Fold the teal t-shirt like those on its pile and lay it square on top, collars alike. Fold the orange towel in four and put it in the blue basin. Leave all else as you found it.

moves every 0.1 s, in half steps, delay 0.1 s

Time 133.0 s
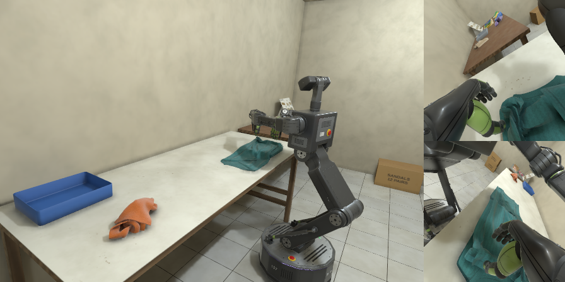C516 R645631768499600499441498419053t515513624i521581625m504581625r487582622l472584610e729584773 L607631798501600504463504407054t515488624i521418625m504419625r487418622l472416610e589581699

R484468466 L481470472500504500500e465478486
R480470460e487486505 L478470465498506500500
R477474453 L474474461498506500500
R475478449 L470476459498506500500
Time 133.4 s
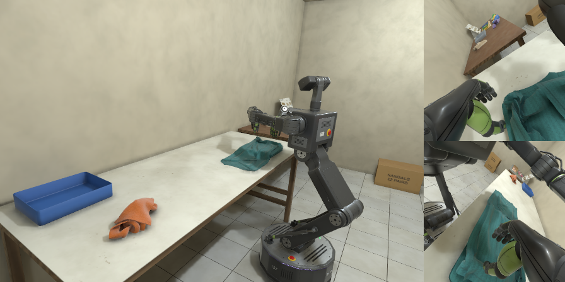C516 R641625761499600499441498419054t515512624i521582625m504582625r487582622l472584610e727582773 L602625792501600503460504409054t515488624i521418625m504419625r487418622l472416610e581576695

R476482447 L470482459498506500500
R477486451 L474486461
R482490460 L479490468500504500500
R487494470 L485490476
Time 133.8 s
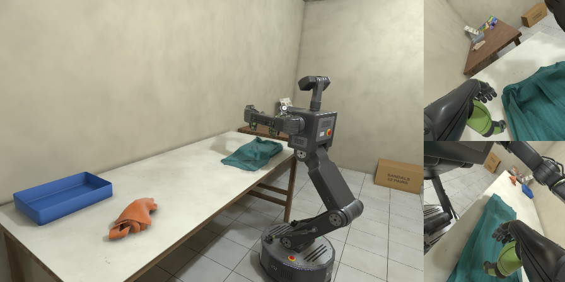C516 R636622751499600499441498419054t515512624i521582625m504582625r487582622l472584610e723581774 L596622784501600503457503410054t515488624i521418625m504419625r487418622l472416610e572574688

R492496483 L492494485
hold
hold
L506500503
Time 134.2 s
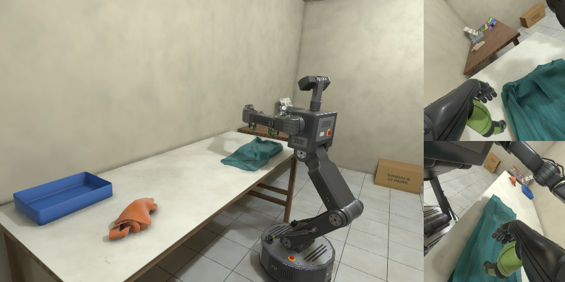C516 R635621748499600499441498419054t515512624i521582625m504582625r487582622l472584610e721581775 L594621782501600503456503410054t515488624i521418625m504419625r487418622l472416610e569574685

L511500509500498500500t500499500i500501500r500502500l500502500
R500498496 L518502516t500494500i500503500m500502500
L522504521500496500500t500497500i500504500m500503500r500503500l500503500
L525508525500494500500t500492500i500504500
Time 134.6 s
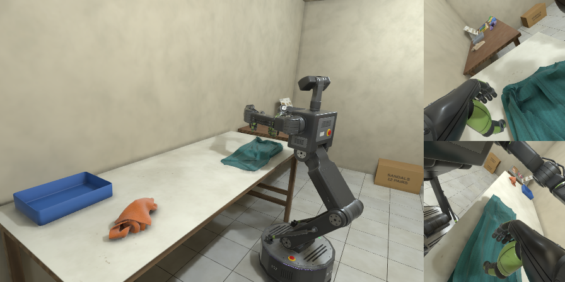C516 R635621748499600499441498419054t515512624i521582625m504582625r487582622l472584610e721581775 L597622785501600502457503410050t515485624i521420625m504420625r487420622l472418610e571574688

L527512527502494500500t500498500i500503500m500504500r500504500l500503500
L525516525502494500500t500494499i500503499m500502499r500503500
L522518521502494500500t500499500i500503500m500504500r500504500l500503500
L518520516502494500500t500495499m500501500l500503500
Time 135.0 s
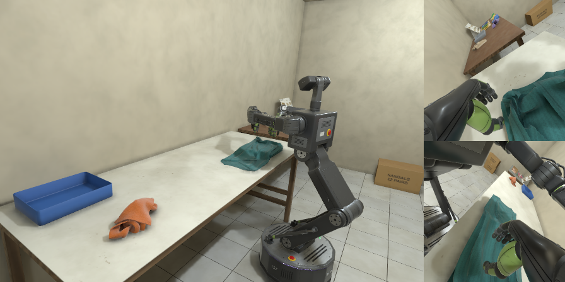C516 R635621748499600499441498419054t515512624i521582625m504582625r487582622l472584610e721581775 L604626792501600503461503408040t515479624i521425625m504424625r487424622l472421610e580577694

L515520514502494500500t500500501i500502500m500503500r500503500l500503500
L513522509500494500500t500495500i500502500m500501500
L509524507t500502500i500499500m499500500
L508530505t500501500i500501500m500501500
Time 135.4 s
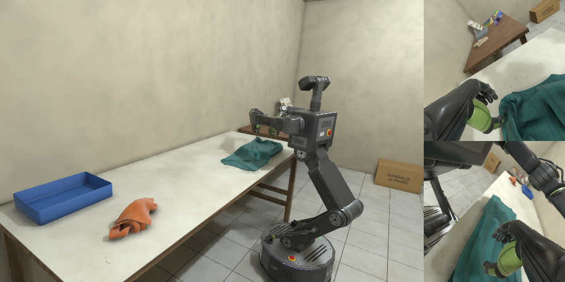C516 R635621748499600499441498419054t515512624i521582625m504582625r487582622l472584610e721581775 L606631795501600503465503406036t515477624i521427625m504426625r487426622l472424610e584579696

L504532502m500502500l500501500
L504532500
L502528498
L500524498
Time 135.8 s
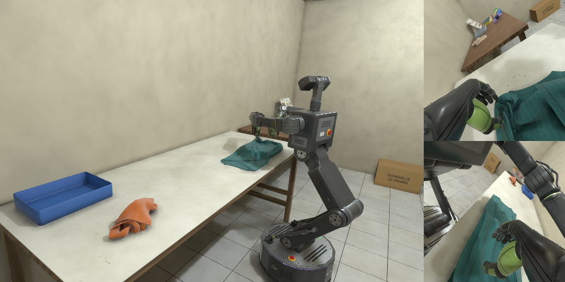C516 R635621748499600499441498419054t515512624i521582625m504582625r487582622l472584610e721581775 L607638796501600503465503406037t515479624i521427625m504428625r487427622l472425610e587583698

L500516498
hold
L500500496
hold
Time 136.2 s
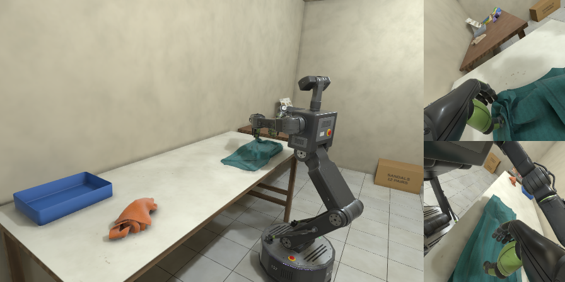C516 R635621748499600499441498419054t515512624i521582625m504582625r487582622l472584610e721581775 L607641796501600503465503406036t515479624i521427625m504428625r487427622l472425610e588586698

hold
Lt500496499i500501500m500501500r500506500l500505500
Lt501487497i500505499m500503499
Lt502479495i500509498m500505499
Lt501481495i500510498m500505499l500502500
Lt501483495i499510498m500506499r500502500l500503500
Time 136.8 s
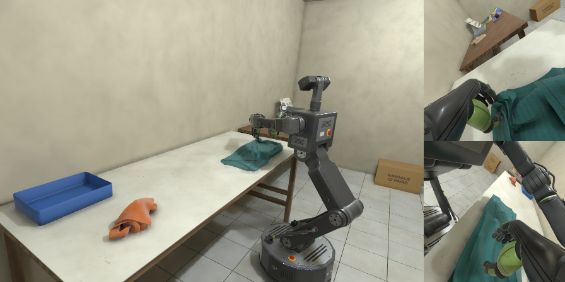C516 R635621748499600499441498419054t515512624i521582625m504582625r487582622l472584610e721581775 L607641796501600503465503406016t516464621i521434624m504431624r487432622l472430610e588586698

L501498494t501491497m500506499r500504500l500504500
Li500505499m500505499r500505500l501505500e500494500
Lt500498500i500504500r500505500l501504500
Lt500502502i500502501m500501501l500504500
